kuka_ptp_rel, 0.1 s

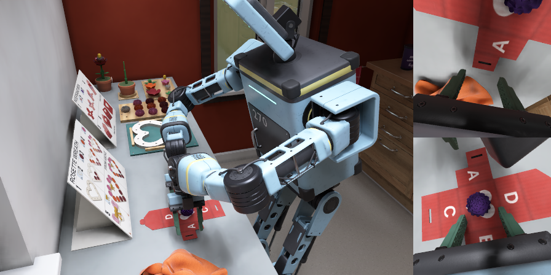R joints 71 39 -86 108 67 -46 -15, 402 -44 17, 9 58 -81, 99 -14 0, 62. L joints 93 15 -103 93 69 -97 -16, 437 105 45, 6 39 -92, -99 14 0, 63. Torso joints 483. Base. Camera 702 913 860, -33 -81 -49, -92 39 -2

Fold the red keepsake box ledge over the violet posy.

R: GRIP(62.0)
L: PTP_REL {A1 -1.38, A2 3.54, A3 1.87, A4 1.49, A5 0.44, A6 4.48, A7 -2.25}
